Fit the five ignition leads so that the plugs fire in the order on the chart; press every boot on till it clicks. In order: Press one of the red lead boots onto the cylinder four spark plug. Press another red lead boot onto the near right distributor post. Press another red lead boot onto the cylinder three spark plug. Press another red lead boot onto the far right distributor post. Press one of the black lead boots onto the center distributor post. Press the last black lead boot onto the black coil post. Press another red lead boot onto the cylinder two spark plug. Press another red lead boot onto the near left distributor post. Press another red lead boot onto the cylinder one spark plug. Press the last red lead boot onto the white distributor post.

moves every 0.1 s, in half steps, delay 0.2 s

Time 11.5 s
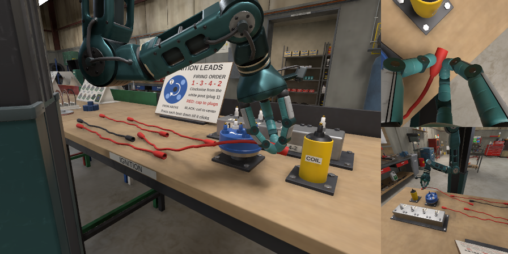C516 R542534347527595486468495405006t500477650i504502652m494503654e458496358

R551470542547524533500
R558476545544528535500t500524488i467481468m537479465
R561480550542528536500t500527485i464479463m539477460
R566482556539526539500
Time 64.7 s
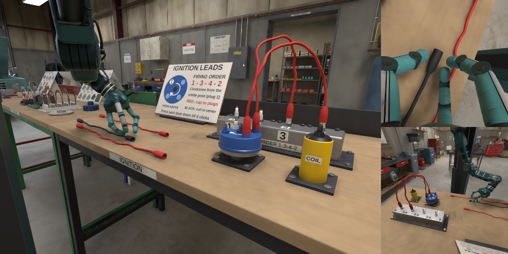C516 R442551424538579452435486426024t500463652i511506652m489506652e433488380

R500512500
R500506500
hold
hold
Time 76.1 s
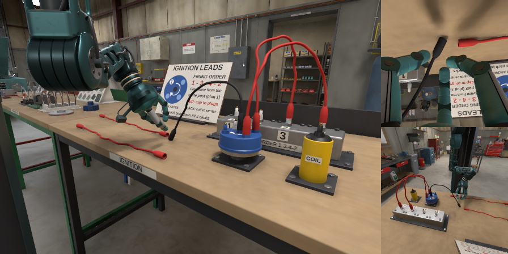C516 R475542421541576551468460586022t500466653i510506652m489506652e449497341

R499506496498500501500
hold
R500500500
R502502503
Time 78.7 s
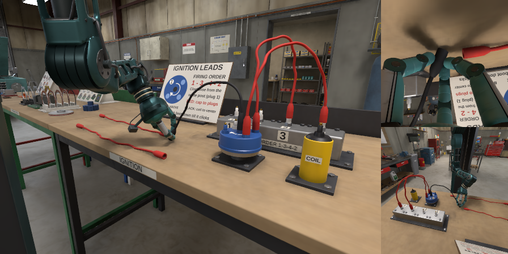C516 R482552427542577548475459588010t500474653i506503653m494504653e449497349

hold
Rt500531483
hold
R500496500
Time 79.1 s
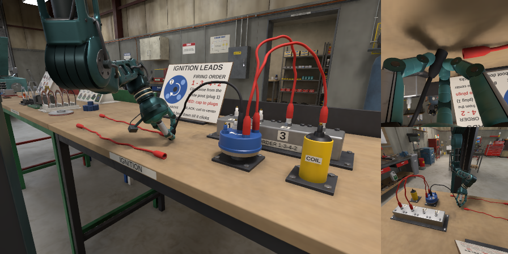C516 R482552427542577548475459588006t500475652i504502651m497502650e449497349

R500484500
R504470495
R516456474497494502500
R528454446491486504500
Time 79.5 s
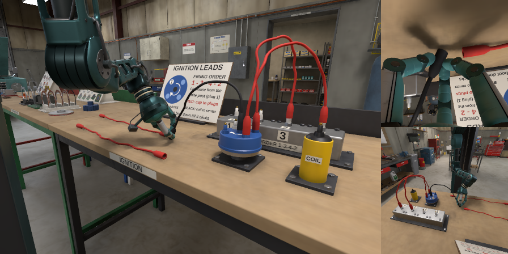C516 R482550427542577548475459588006t500475652i504502651m497502650e449497348

R538474411483480507500i467481467
R539496385477478509500
R533506372469478512500
R525506371466480514500
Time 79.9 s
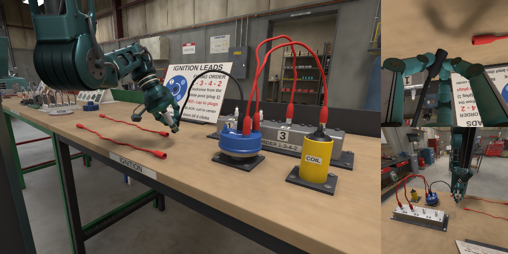C516 R486543417535581547468463588006t500475652i504502651m497502650e448497341

R520500371464484515500
R523494372463490516500m531482469
R533486375466500514500
R545484379468508510500
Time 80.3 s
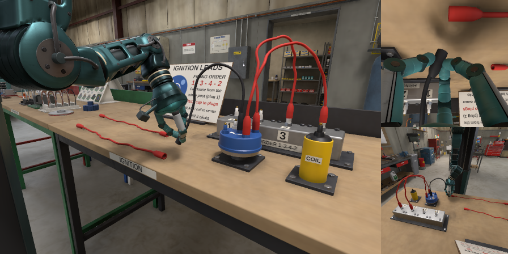C516 R492544390520593531459479589006t500475652i504502651m497502650e441496330

R561482387474516501500
R576480399477520492500
R593474413483520483500
R606468431488518476500
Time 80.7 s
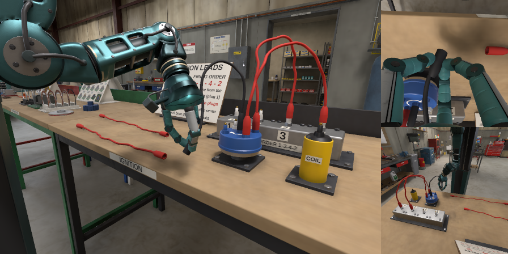C516 R502540362514599509465497593005t500474652i504502651m497502650e436496335

R618462457496514469500
R623456478500510466500
R624450496504506463500
R622446510508502463500
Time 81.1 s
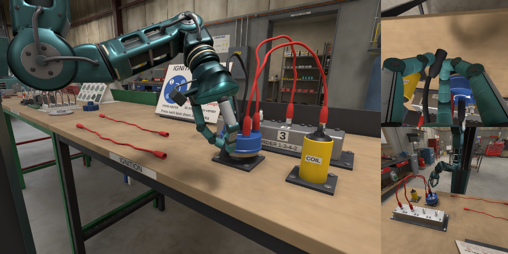C516 R520535349528596501475506597005t500474652i504502651m497502650e441497340

R619442520511500463500
R613440526511498463500
R604446530512498465500
R591456529512496468500
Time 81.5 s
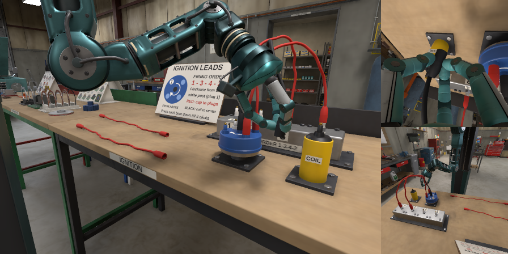C516 R546524350550586505479507597005t500474652i504502651m497502650e454497345

R564480522510498476500
R535502515507498485500
R513510508
hold
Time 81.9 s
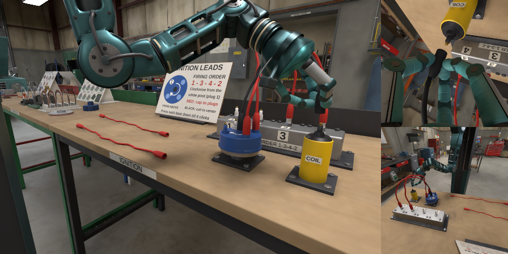C516 R565515356568572512478504597005t500474652i504502651m497502650e462496348

R500500500
hold
hold
hold
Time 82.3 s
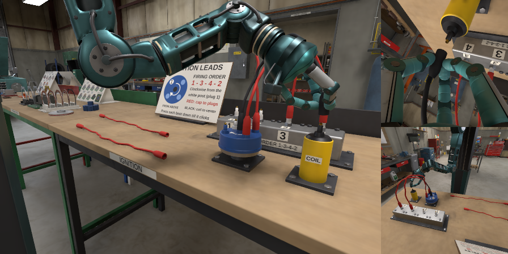C516 R566516357569571514477504597005t500474652i504502651m497502650e462496348

hold
hold
hold
hold
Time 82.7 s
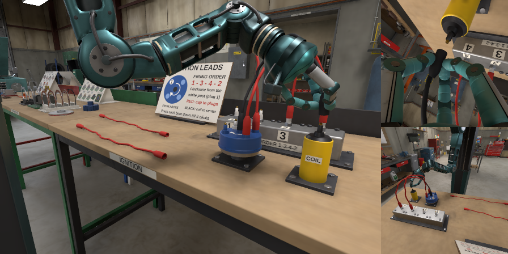C516 R566516357569571513477504597005t500474652i504502651m497502650e462496348

R502502499498500511500
R501504497495500521500
R502506499495500518500
R500510500
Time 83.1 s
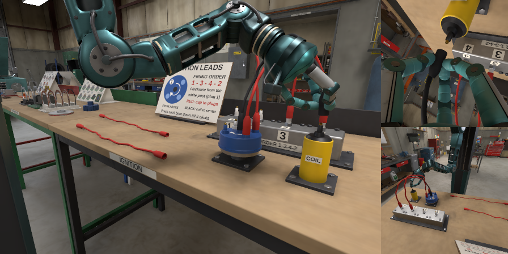C516 R566516356567573513477504597005t500474652i504502651m497502650e463496348

R500514500
R498516501
R498520501
R500522500
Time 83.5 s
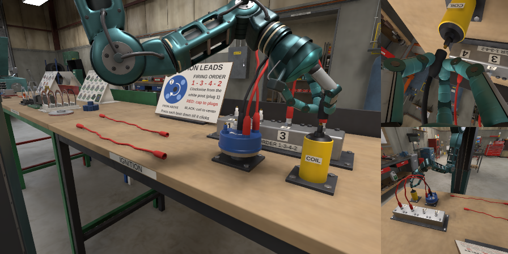C516 R566518356562578512477504597005t500474652i504502651m497502650e467495349

R502520499
R500520500
R500520500
R502522499
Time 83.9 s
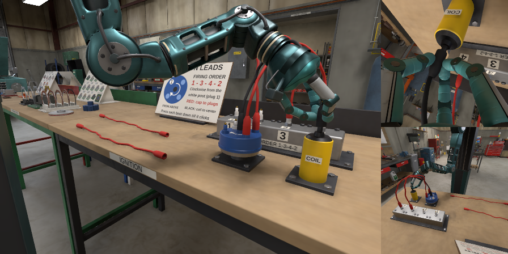C516 R566522356562578512477504597005t500474652i504502651m497502650e465496349

R504522499
R504526499
R504528499
R506530498
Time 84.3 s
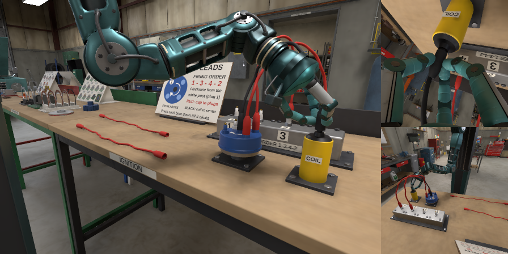C516 R566524357563577512477504597006t500475652i504502651m497502650e465496348

R506524498
hold
R503516498
R502508499
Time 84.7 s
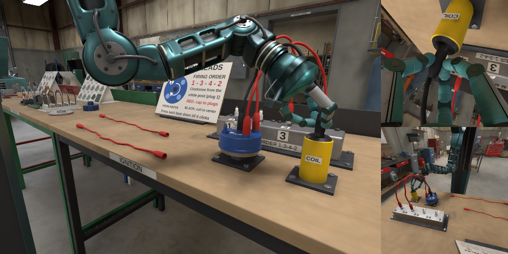C516 R566526357563577512477504597006t500475652i504502651m497502650e465496348

R502502499
R501498497
R499498498
R501498497
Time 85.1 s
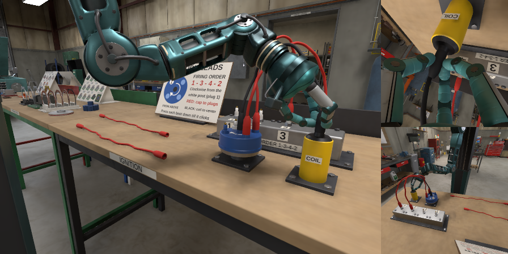C516 R566526357562578511477504597006t500475652i504502651m497502650e465496348

hold
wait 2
Rt500492499i501500499m497502501
Rt500483499i506504501m491505503
Rt500484498
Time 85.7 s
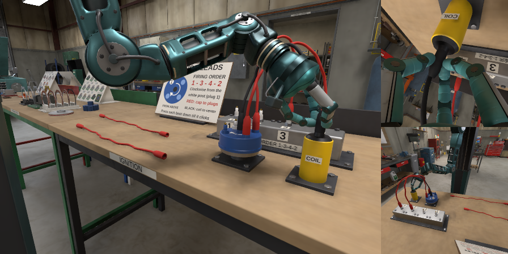C516 R566525357561578512477504597006t500474652i504502651m497502650e465496348

Rt500486500
R500500500t500500501m497502501
Rt500505502m500500501
Rm501500500
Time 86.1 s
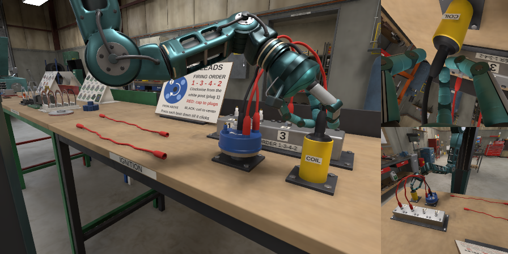C516 R566525356562578512477504597028t500457651i510506652m489507653e465496348

hold
hold
hold
R491488497
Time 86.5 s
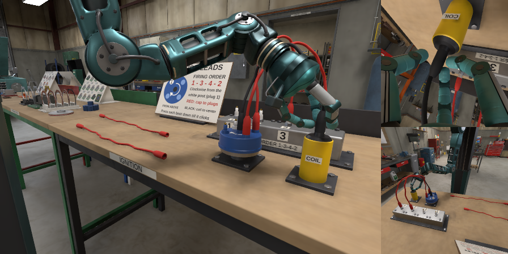C516 R566525356562578512477504597024t500463652i510506652m489506653e465496348

R477476494498500501500
R447466490493498505500
R419466488487496509500
R394480484475492517500
R379498480464486522500
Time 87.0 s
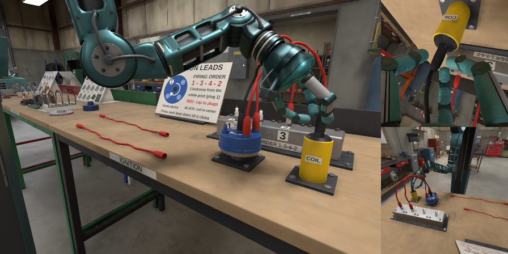C516 R561521355561579510477505597024t500463652i510506652m489506653e462496348

R372510487456478528500
R375514502452470533500
R394514540452458536500
R416516578453448538500
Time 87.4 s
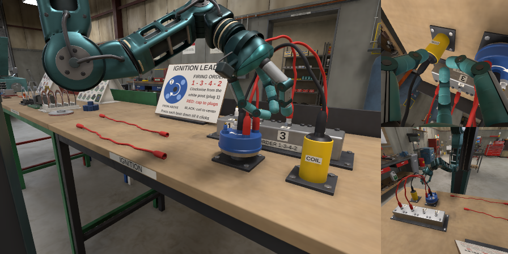C516 R534520352546589494463525589024t500463652i510506652m489506653e445497342

R436518608459444536500
R448522621465444534500
R449524626468444532500
R444526622466444531500
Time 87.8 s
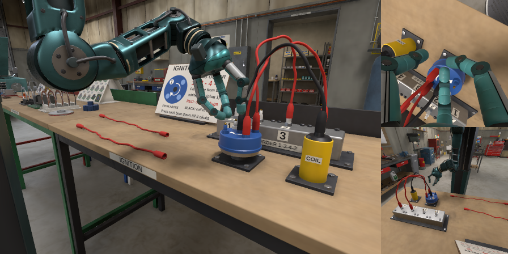C516 R517523367529593478428536560024t500463652i510506652m489506653e449498344

R437530619463442531500
R434532619463440531500
R432530620465438530500
R432528620465436527500
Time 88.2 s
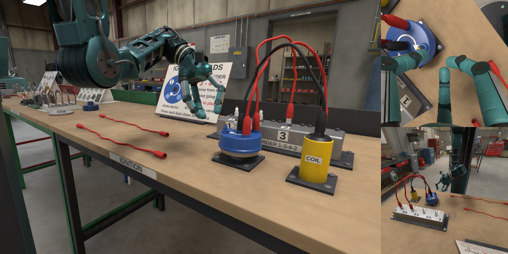C516 R505529391521591464406528518024t500463652i510506652m489506653e454496357

R434524619466436524500
R432522620470436523500
R428520618473436521500
R424522611477438519500
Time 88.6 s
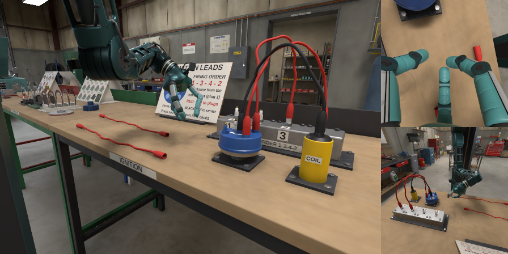C516 R493533412523585452404512476024t500463652i510506652m489506653e453493371

R428528596481444518500
R437534578486454515500
R458534549492470510500
R477528523499486506500
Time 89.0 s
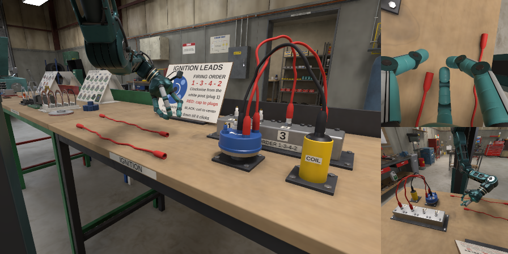C516 R479538434533579448422492438024t500463652i510506652m489506653e448486387

R493516507
R498506501501498502500
hold
hold
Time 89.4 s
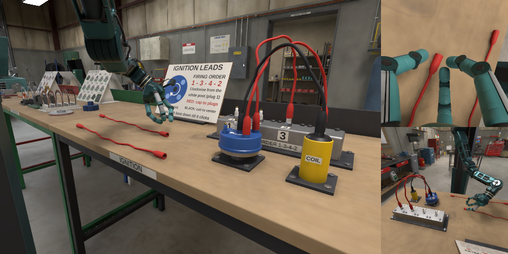C516 R473543441537578450432486428024t500463652i510506652m489506653e445482392

R492516491
R484532484501500502500
R483542483
R489540488
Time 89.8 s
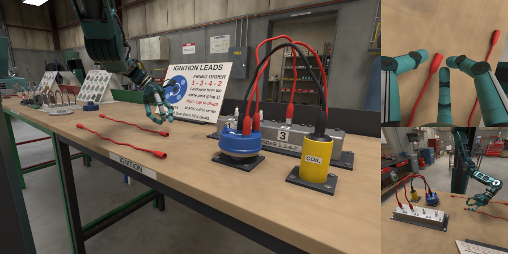C516 R473544440537579450432486428024t500463652i510506652m489506653e445483391

R494534495
R497528499
R498520501
R500514500
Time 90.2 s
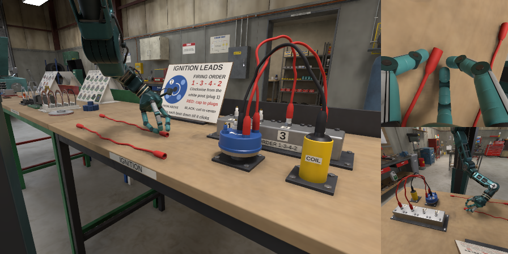C516 R470553437537579451432486428024t500463652i510506652m489506653e444483391

hold
hold
hold
Rt500504500i496498500m505497499
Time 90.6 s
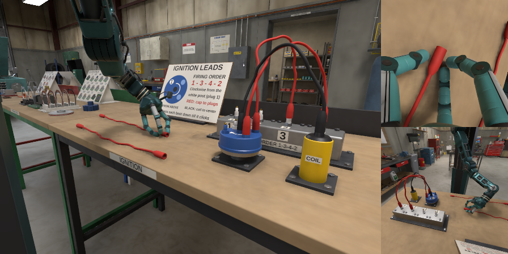C516 R470555437537579451432487428024t500464652i510506652m489506653e443482393

hold
Rt500504500i496498500m505497500
Rt500504500i496498500m504498500
Rt500504500i496498500
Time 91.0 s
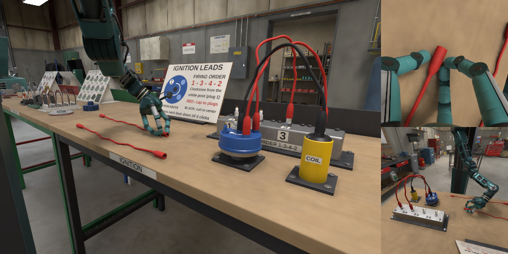C516 R470555438537579451432487428017t500467652i508504653m493504652e443482392

Rt500504500
Rt500504500
Rt500504501
Rt500504501m503498499
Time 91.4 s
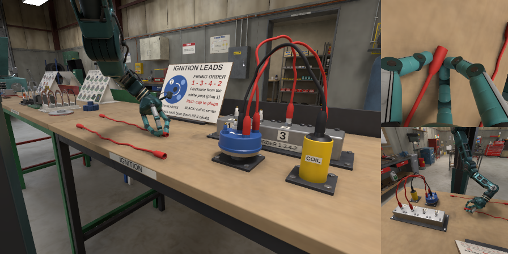C516 R470555438537579451432487427013t500470652i507504654m493504654e443482392

Rt500501500i496498498m504498498
Rt500512495i482489488m518490488
Rt500523488i469482473m530483474
Rt500530483i462478461m537478462
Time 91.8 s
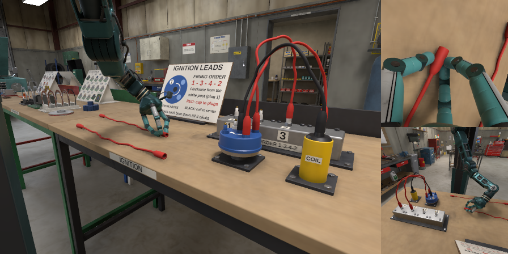C516 R470555438537579451433487427012t500473653i507504654m493504654e443482392

R502498499t500522489i468482471m532482472
R500490500t500519491i471483476m529483476
R501478502503500501500
R509464506507498500500m528484477
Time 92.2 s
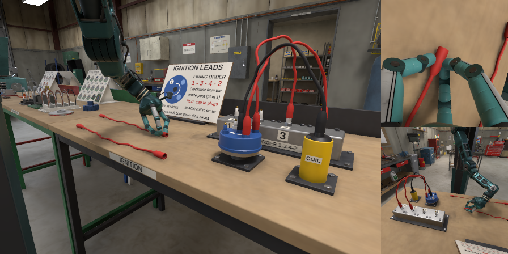C516 R470555437537579451432486428006t500475651i504502652m495503652e444482392

R521456510513496498500
R543466519528492495500
R562480525545488491500m529483476
R573488525554486490500t500522489i469482471m532481471
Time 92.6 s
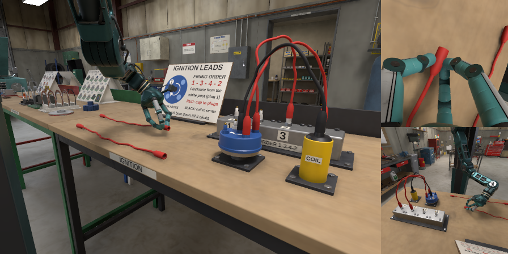C516 R473548439538582458434492425007t500476651i504502653m494503653e445485387

R573484520556488490500t500525487i466480467m535480467
R571476511558494492500t500528485i463479463m537478463
R568470504558500496500
R566464493556506500500
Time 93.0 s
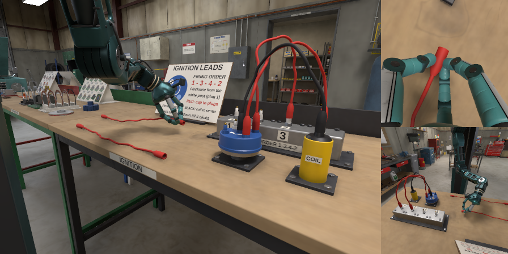C516 R488545445546589493441525423007t500476651i504502653m494503653e449493372

R566460486555512506500
R564458477553520510500
R563458471551524513500t500525487i465480466m535480466
R560460471549526515500t500520491i470483474m531482474
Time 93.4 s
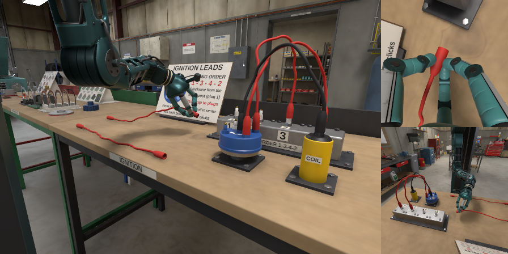C516 R501537444545586526436551443007t500476651i504502653m494503653e451497356

R559460469547528516500t500519491i471483475m530483475
R559460469546532517500i472484476m529483476
R559462469544534518500
R562466469541536520500
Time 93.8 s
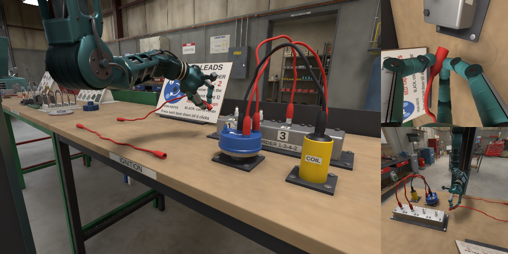C516 R514529439542578546422557475007t500476651i504502653m494503653e450497348

R564468473538538520500
R568468475536540521500
R569472474534542520500
R572474474532544522500
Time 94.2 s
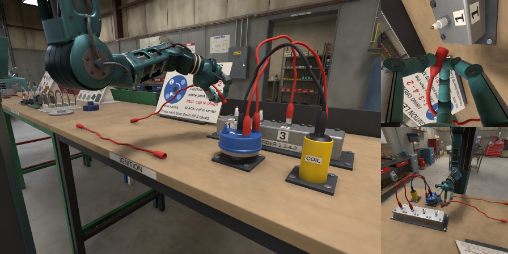C516 R528521432546568557412544517007t500476651i504502653m494503653e451497347

R574478473530544523500
R573480471530546523500t500522489i469482471m532481471
R572486470528544522500t500521490i470482473m531482472
R565496472525542519500t500522489i469482471m532481471
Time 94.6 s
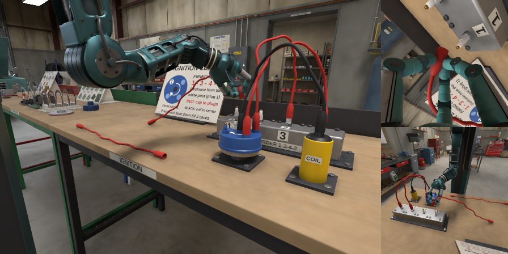C516 R542516428552564557416526548007t500476651i504502653m494503653e455497352

R557508473521536517500t500521490i470482473m531482473
R538518481515526511500t500519491i472484476m529483475
R519522489507514507500
R505518497
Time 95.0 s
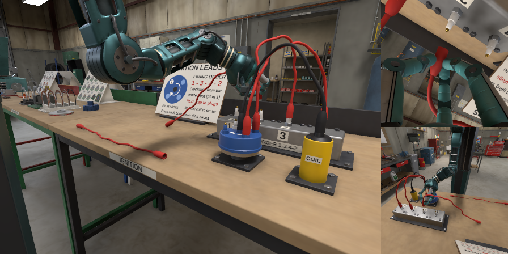C516 R555517421559561553432503573007t500476651i504502653m494503653e463495358

R499506498500502500500
R500500500
R500500500
hold
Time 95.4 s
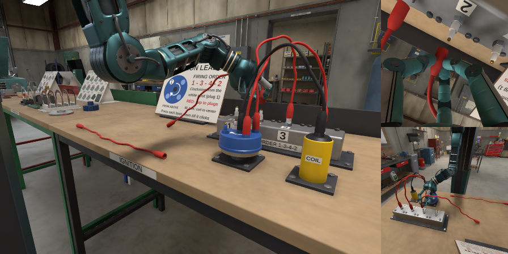C516 R556519421560561552434502575007t500476651i504502653m494503653e463495358

R500500500501500502500
R501506502503504508500
R504512502505508514500
R504518502504508512500
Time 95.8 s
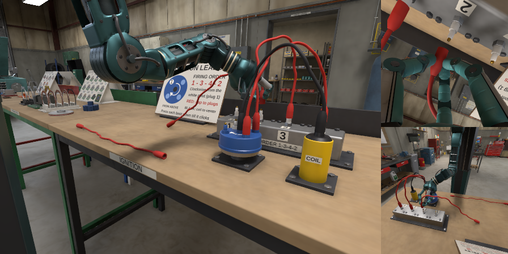C516 R556519421560562551434500575007t500476651i504502653m494503653e464495359

R501520502
R500520500
R500520500
R499520498
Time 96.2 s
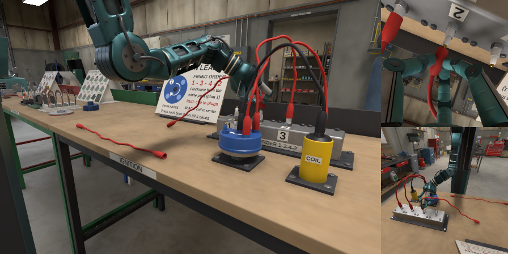C516 R557523421558564550437496578007t500476651i504502653m494503653e465494360

R500520500
R500520500t500521491i470483474m531482474
R503522501t500523488i467481469m534481469
R503522501t500526486i465480465m536479464
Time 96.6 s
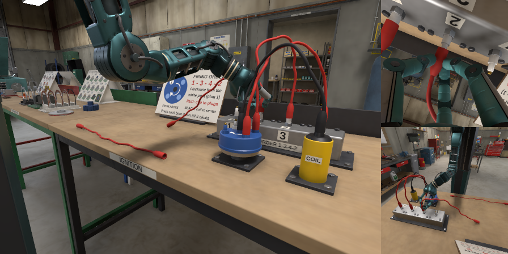C516 R556526421558563551437496578007t500476651i504502653m494503653e465494360

R503526501t500527485i464479463m538478462
R504530502
R504532502
hold
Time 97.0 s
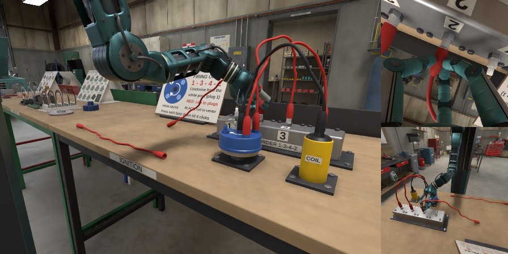C516 R556528421559563551437496578007t500477650i504502653m494503653e465494360

hold
R504518502
R503510501
R502504499
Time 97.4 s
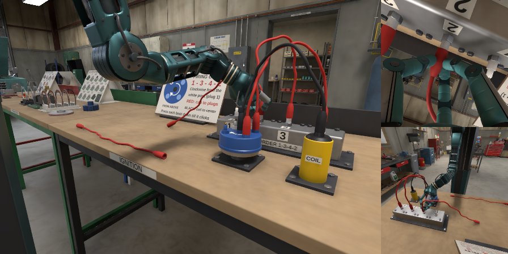C516 R556529421559562551437496578007t500477650i504502652m494503653e465494360

R502498499
hold
hold
Rt500506496i480488483m521488483
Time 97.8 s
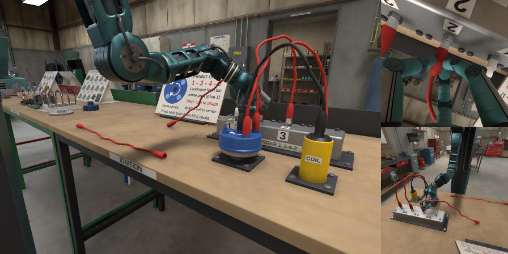C516 R556528421558564550437496578007t500477650i504502653m494503653e465495360

Rt500483500i506504500m495503499
Rt500484499
Rt500483499
Rt500494501
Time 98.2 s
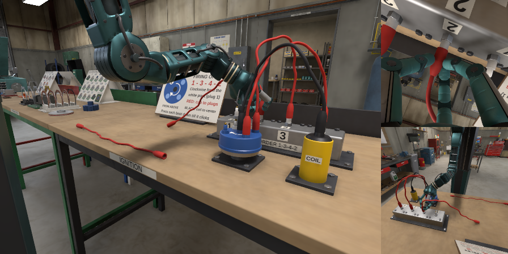C516 R556528422558564550437496578014t500470650i506503652m492504652e465494360

Rt500503501
Rt500507502
hold
hold
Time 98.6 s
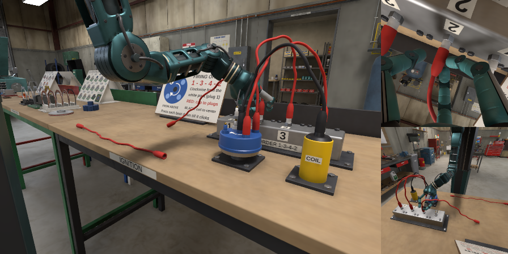C516 R557528421558564550437496578025t500461650i510506653m489506652e465494360

hold
Rt500499501
Rt500498501
R497498499
